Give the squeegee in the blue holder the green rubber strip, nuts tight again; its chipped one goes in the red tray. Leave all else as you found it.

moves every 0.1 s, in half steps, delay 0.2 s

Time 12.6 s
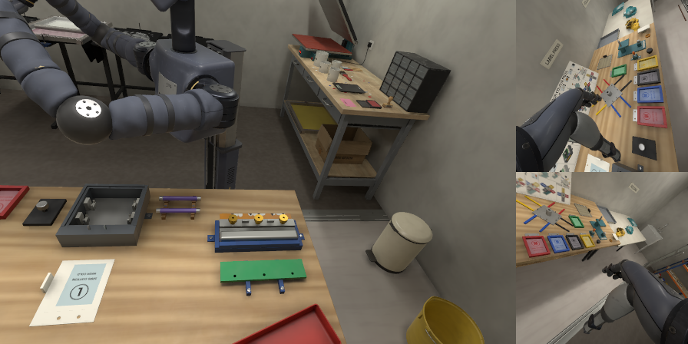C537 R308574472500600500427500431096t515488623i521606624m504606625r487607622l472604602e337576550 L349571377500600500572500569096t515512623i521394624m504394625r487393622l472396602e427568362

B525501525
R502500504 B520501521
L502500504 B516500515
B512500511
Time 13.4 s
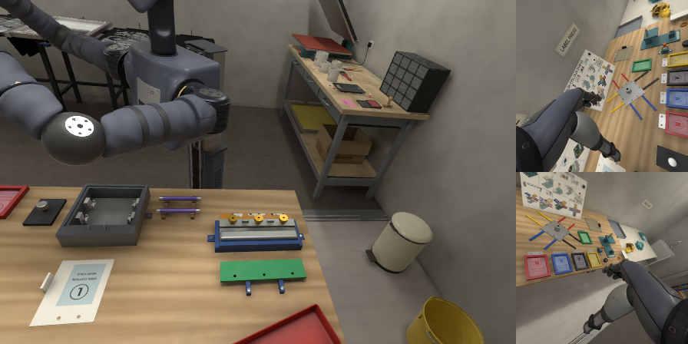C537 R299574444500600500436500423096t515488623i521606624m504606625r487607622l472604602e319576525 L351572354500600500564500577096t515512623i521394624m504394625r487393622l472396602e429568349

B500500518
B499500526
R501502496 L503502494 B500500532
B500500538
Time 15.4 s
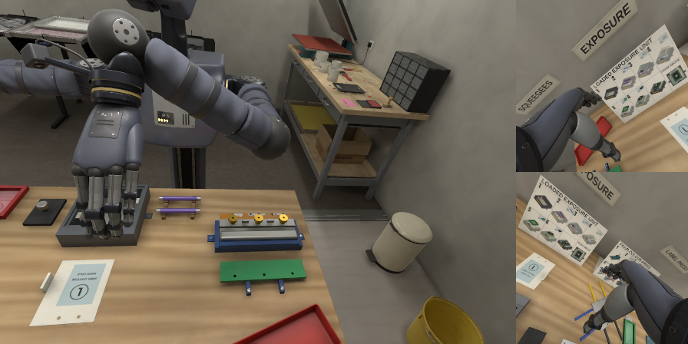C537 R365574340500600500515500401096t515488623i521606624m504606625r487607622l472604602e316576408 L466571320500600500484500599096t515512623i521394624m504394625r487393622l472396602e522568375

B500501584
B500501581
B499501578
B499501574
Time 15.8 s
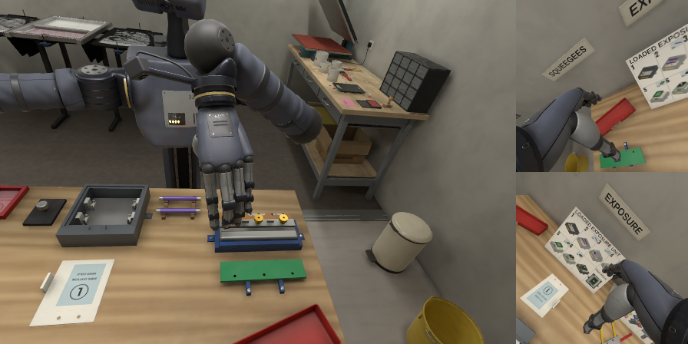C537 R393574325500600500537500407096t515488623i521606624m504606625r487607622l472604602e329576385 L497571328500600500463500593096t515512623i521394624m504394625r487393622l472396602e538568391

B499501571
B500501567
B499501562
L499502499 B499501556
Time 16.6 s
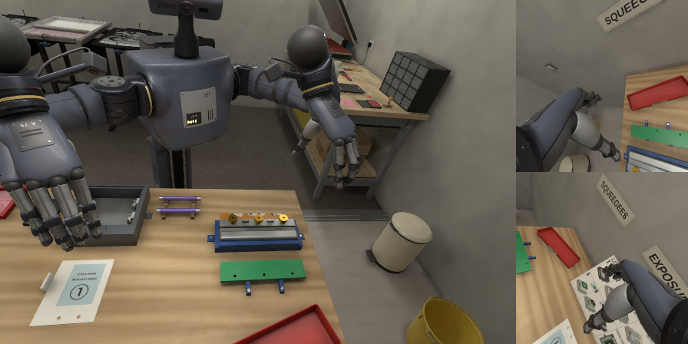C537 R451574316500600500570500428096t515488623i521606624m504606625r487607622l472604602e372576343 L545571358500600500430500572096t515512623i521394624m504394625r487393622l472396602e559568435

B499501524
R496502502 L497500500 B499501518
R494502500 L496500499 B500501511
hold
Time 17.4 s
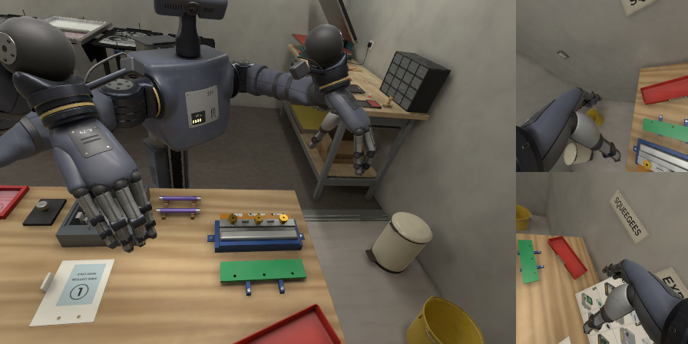C537 R463574316500600500575500434096t515488623i521606624m504606625r487607622l472604602e382576338 L553571366500600500425500566096t515512623i521394624m504394625r487393622l472396602e561568444

hold
hold
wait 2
Li501500500r500513502l500503502
Li502500500m501500500r500540494l502524507
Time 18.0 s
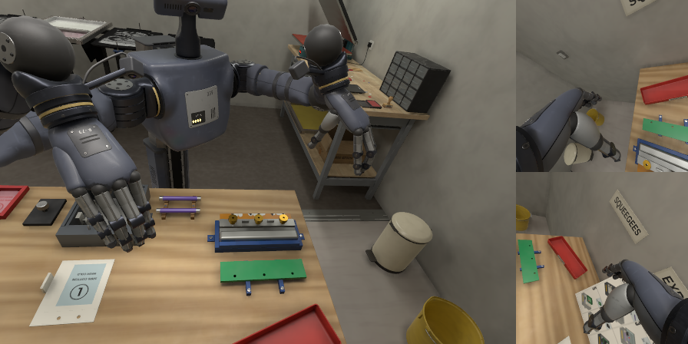C537 R462574317500600500575500434096t515488623i521606624m504606625r487607622l472604602e382576338 L553571366500600500425500566096t515512623i521394624m504394625r487393622l472396602e561568444

Li502500500m502500500r502561468l506556494
Lr503550450l507560465
Lr502524457l504537454
Lr501505479l501509465
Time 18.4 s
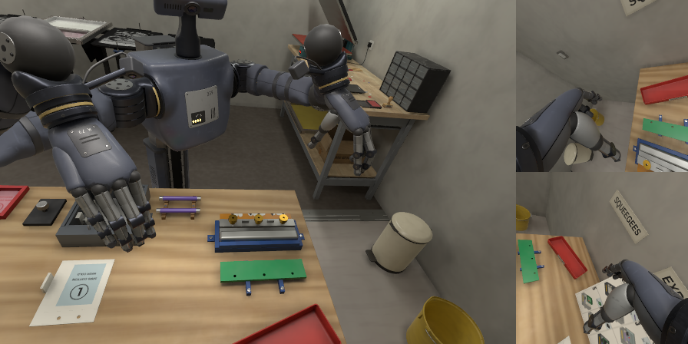C537 R462574317500600500575500434096t515488623i521606624m504606625r487607622l472604602e382576338 L553571366500600500425500566096t515512623i523394624m505394625r488449603l476440604e561568444

Ll500499486
Lt500499501i501503501m500502500r500499495l501499495
R490516502500492500500 L490514505500512500500t500490501i501513501m500510500e510504512
R476534505500480500500 L476530508500526500500t500488501i500515501m500512500e519510524
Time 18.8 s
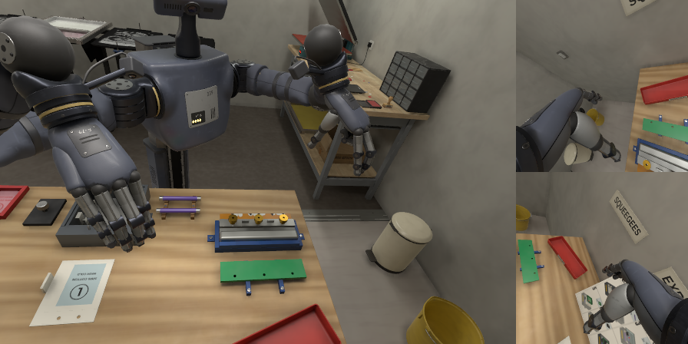C537 R462574317500600500575500434096t515488623i521606624m504606625r487607622l472604602e382576338 L553571366500600500425500566096t515512623i523395624m506394625r490461570l478462561e561568444

R458556510500472500500 L465542514500534500500t500485501i500511500m500512500e525514532
R445572514500470500500 L459546514500538500500t500487500i500510500m500512500r500500499e525516535
R440582514500472500500 L459550514500538500500t500487500i500511500m500512500e521526528
R438588513500472500500 L459552514499538501500t500487500i500511500m500512500e516540521
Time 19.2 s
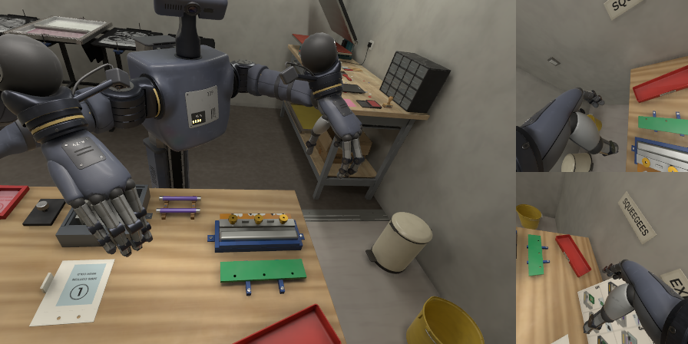C537 R456583318499600500584501446096t515488623i521606624m504606625r487607622l472604602e366574349 L548578368500600500438500579073t515497624i524410626m506408625r490460567l479461560e566570450

R439588512501472499500 L462550514499538501500t500488500i500511500m500512500e513540518
R439586512501470499500 L464550512501538501500t500491500i500505500m500511500
R445576511499470499500 L461550512501538501500t500498500i500505500m500505500
R452566510499470499500 L461550512500538500500t500498500m500503500
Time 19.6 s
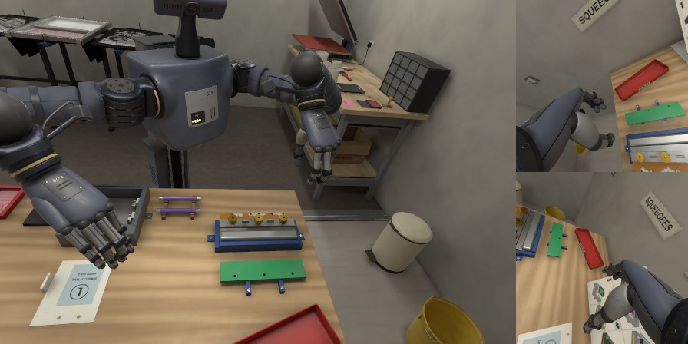C537 R443601321500600501594500465096t515488623i521606624m504606625r487607622l472604602e352571367 L540588371500600500463500593043t515482624i524425626m506423625r490460566l479461559e569578455

R463552507500472500500 L462550514500538500500t500496499i500505499m500503499r500500499
R473540505499472501500 L462550514499538501500t499500500i500501500m501501500r500499500
R484524502499478501500 L461550512500538503500t500499500r500499500e496552507
R493510502 L462550511500536500500t500501500r500500501
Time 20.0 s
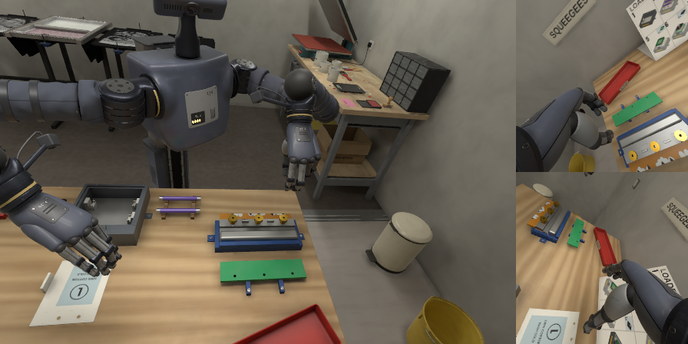C537 R435613323501600500599499483096t515488623i521606624m504606625r487607622l472604602e349571373 L532597373501600500487500599035t515479624i524428625m506428625r490460566l479461559e570585457

L461550512500536500500r500501500
L462550514500538500500
L461550515500538500500
L461550512500538500500
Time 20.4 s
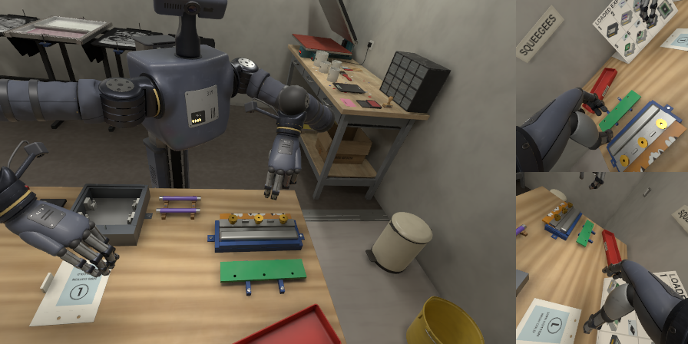C537 R432616323500600500600500493096t515488623i521606624m504606625r487607622l472604602e349571373 L523609376500600500517500598035t515479624i524428626m507428625r490460566l479461560e569597459

L461550512501538501500
L461550512501538501500
L461550512500536500500
L461550512500536500500
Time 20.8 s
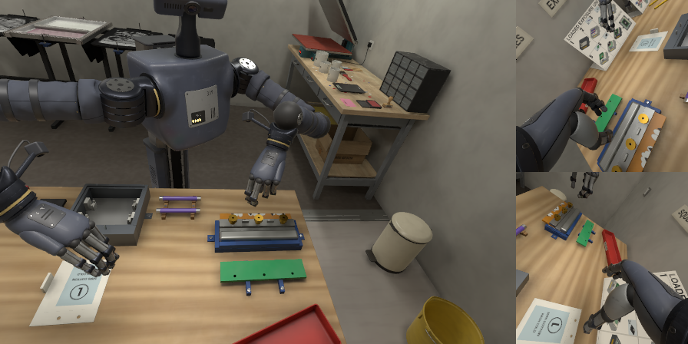C537 R432616323500600500600500493096t515488623i521606624m504606625r487607622l472604602e349571373 L515618378500600500541500591035t515479624i524428626m507428625r490460566l479461560e567602460

L462550514499538501500
L464550512500538500500
L472548509500538500500
L485542505500536500500
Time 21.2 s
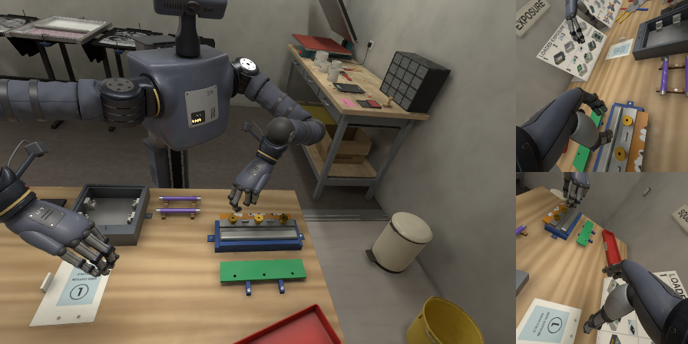C537 R432616323500600500600500493096t515488623i521606624m504606625r487607622l472604602e349571373 L506630381500600500567500574035t515479624i524428626m507428625r490460566l479461560e564610460

L494528503501526501500
L499512501
hold
hold
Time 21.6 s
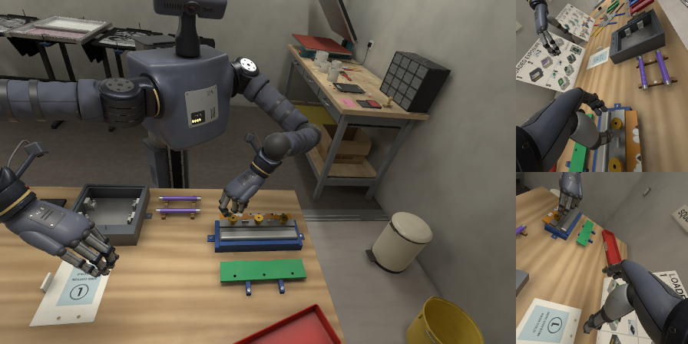C537 R432616323500600500600500493096t515488623i521606624m504606625r487607622l472604602e349571373 L503637382500600500582500558035t515479624i524428626m507428625r490460566l479461560e562613459

L496522504500512500500
L495544509500524500500
L496552507500530500500
L500542503499536501500
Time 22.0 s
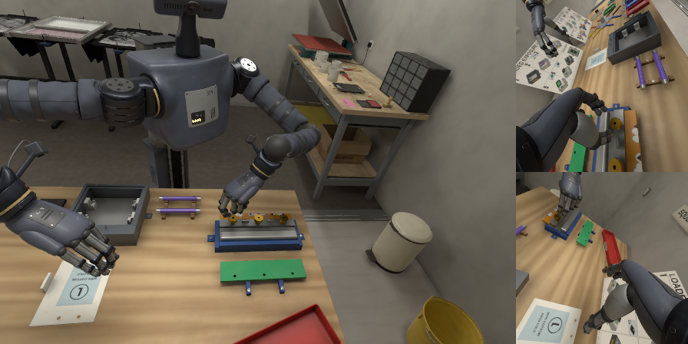C537 R432616323500600500600500493096t515488623i521606624m504606625r487607622l472604602e349571373 L502640383500600500585500553035t515479624i524428626m507428625r490460566l479461560e561615459

L500526500500564500500
R500502500 L500510500499594499500
L500502497499610499500
L500500497500614500500e455456414
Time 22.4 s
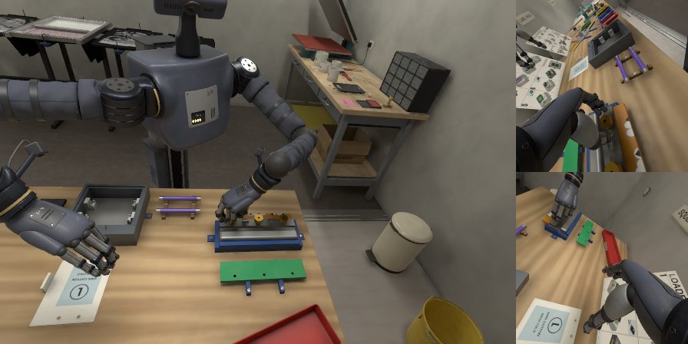C537 R433615323500600500600500493096t515488623i521606624m504606625r487607622l472604602e349571373 L502647384500600500599500517035t515479624i524428626m507428625r490460566l479461560e557614452

L497500500500616500500e459424412
L499500501500616500500e459396415
L503500500500614500500e451402426
L503500500500612500500
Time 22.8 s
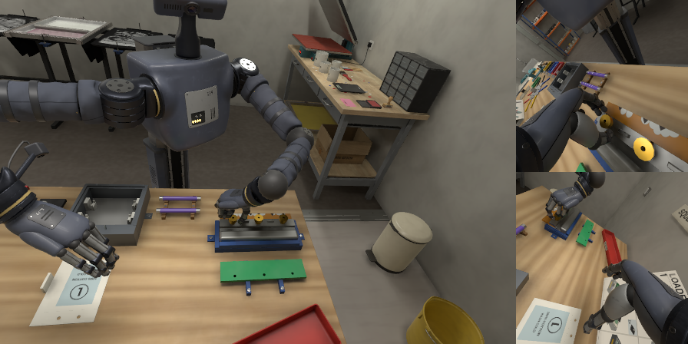C537 R432616323500600500600500493096t515488623i521606624m504606625r487607622l472604602e349571373 L502647383500600500579500438035t515479624i524428626m507428625r490460566l479461560e549600434

L500502500500614500500e444464455
L500502500500608500500
L500500500500568500500
L499502501500526500500
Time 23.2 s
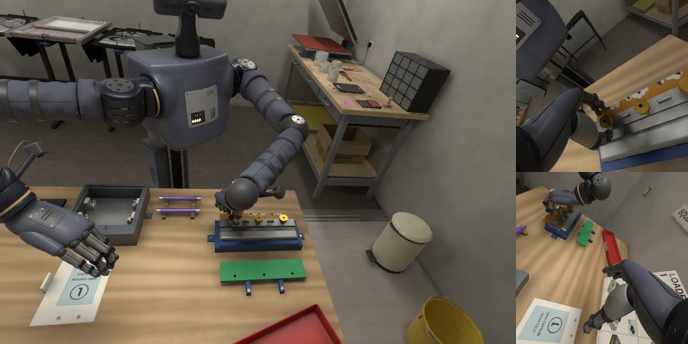C537 R432616323500600500600500493096t515488623i521606624m504606625r487607622l472604602e349571373 L502647383500600500507500400035t515479624i524428626m507428625r490460566l479461560e538590424

hold
hold
hold
hold
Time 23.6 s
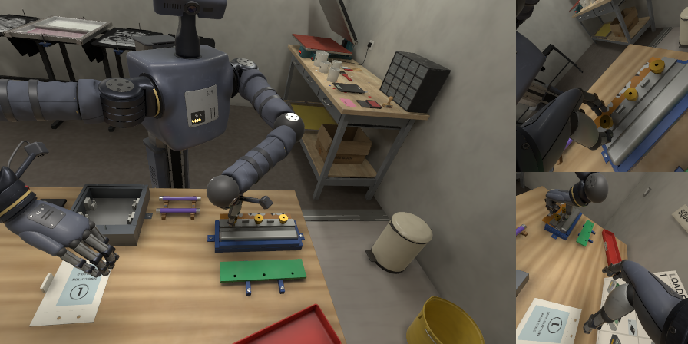C537 R433616323500600500600500493096t515488623i521606624m504606625r487607622l472604602e349571373 L502647384500600500487500401035t515479624i524428626m507428625r490460566l479461560e536589423

hold
L500502500
hold
hold
L500506500500498500500t500492500i500509500m500509500
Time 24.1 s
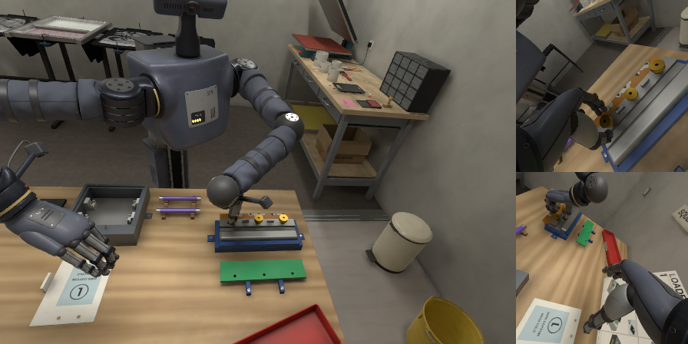C537 R433616323500600500600500493096t515488623i521606624m504606625r487607622l472604602e349571373 L502647383500600500487500401035t515479624i524428626m507428625r490460566l479461560e536589423

L500508500t500489500i500512500m500512500
L500506500t500489501i500507500m500508500
Lt500501500m499501499
Lt501495498i499505498m499503498r500499499l500499499
L500504500500492500500t501487495i498509497m499507497r500500497l500500498
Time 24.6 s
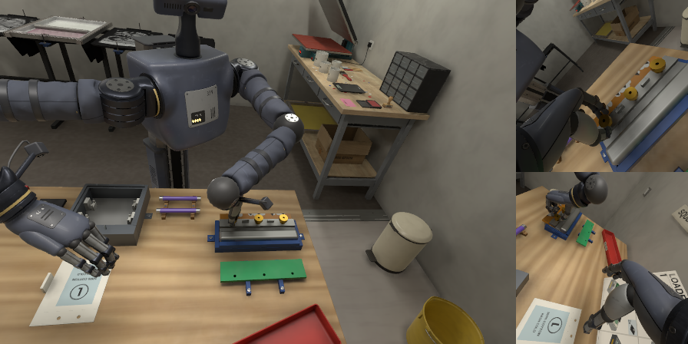C537 R432616323500600500600500493096t515488623i521606624m504606625r487607622l472604602e349571373 L502648383500600500488500401021t515472625i524436626m507436626r490460566l479461560e536590423

L500502500499456499500t502482494i498511496m500509496l501500497e514506508
L500502500499416499500t501489497i499507498m500505498r500500497l501500497
L500502500499396501500i499508498r500500497e549522535
L501502501500392503500t502489497r500500497l500500498
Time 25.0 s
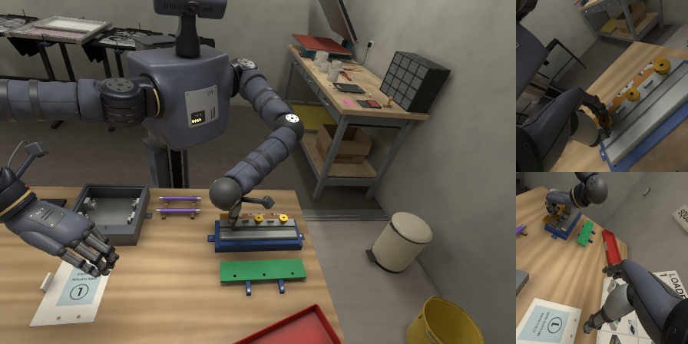C537 R432616323500600500600500493096t515488623i521606624m504606625r487607622l472604602e349571373 L502648383501600500509500400019t514471624i524437625m506438625r490460564l479461557e539592425

L501502501499392501500t502487497r500500497l500500498e568520559
L501502501500392500500t503485496i498509497m500506498r500500497l500499498
L500502500500394500500t504483495m500507498r500499497l500499498
L501502501499394501500l500499498e566512579
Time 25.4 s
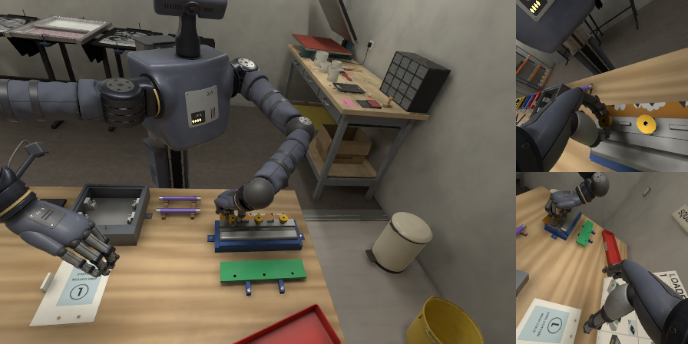C537 R433616323500600500600500493096t515488623i521606624m504606625r487607622l472604602e349571373 L502648383501600500577499436019t514472624i524437626m506437625r490460560l479461554e553596437

L501502501499392501500r500499498l500499498
L501502501500392500500
L501502501500400500500e543486565
L500502503499410501500i498510497r499499499l500499499
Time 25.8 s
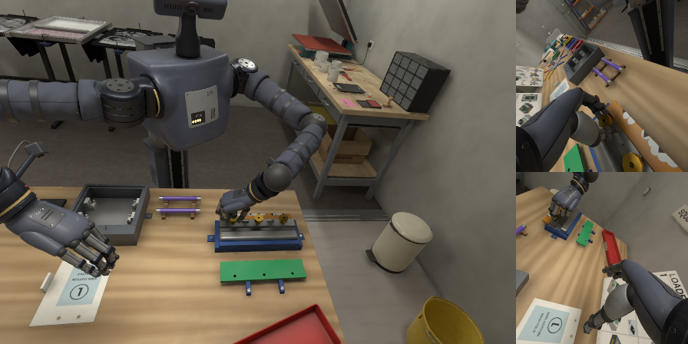C537 R432616323500600500600500493096t515488623i521606624m504606625r487607622l472604602e349571373 L502648383500600500600500510019t514471624i524437625m506438625r490459557l478459552e565597453

L500502503500416500500
L500502503500418500500e511514529
L499504501500416500500r500498499e499542521
L499504501500412497500
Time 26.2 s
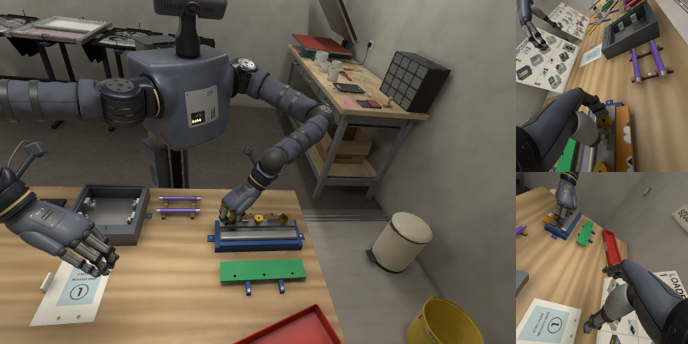C537 R433616323500600500600500493096t515488623i521606624m504606625r487607622l472604602e349571373 L502648383500600500573500568019t514471624i524437625m506438625r490458556l478458551e570595461

L499502501500408497500
L500502500500402497500
L500502500500396497500
L499502499500392497500
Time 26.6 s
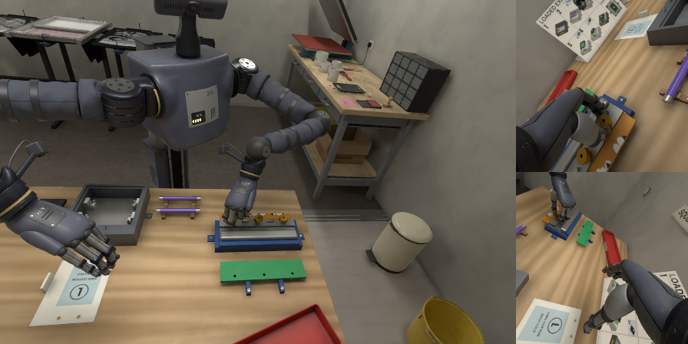C537 R433616323500600500600500493096t515488623i521606624m504606625r487607622l472604602e349571373 L502648383500600500525500597019t514471624i524437625m506438625r490457555l478458550e568602462

L499502499500392497500
L499502499501394499500e433514420
L499502499501396499500e441472414
L497504500503400497500e452416408
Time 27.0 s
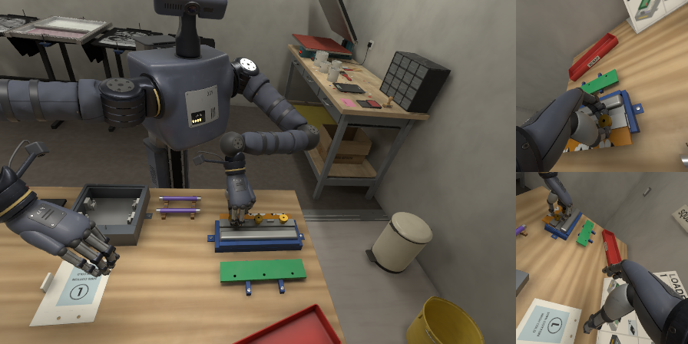C537 R433616323500600500600500493096t515488623i521606624m504606625r487607622l472604602e349571373 L502648383499600500443500582019t514471624i524437625m506438625r490457555l478458550e554612446

L499502499503402497500t505483495e455382411
L500502500503400497500e448386424
L500502500503396497500e443414441
L500502500501406499500e451444459
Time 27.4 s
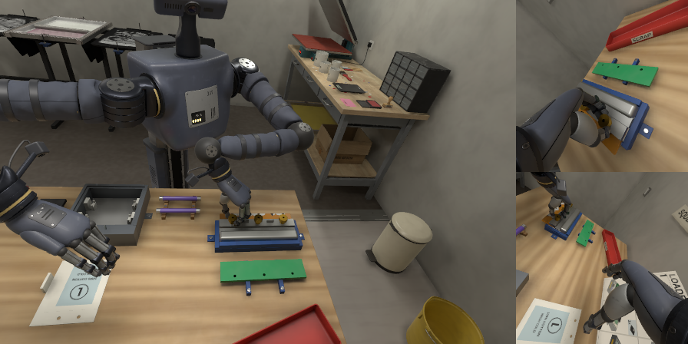C537 R433616323500600500600500493096t515488623i521606624m504606625r487607622l472604602e349571373 L502648383499600499403499524019t514471624i524437625m506438625r490457555l478458550e545592429

L500502500501444499500
L500502500501480499500
hold
hold
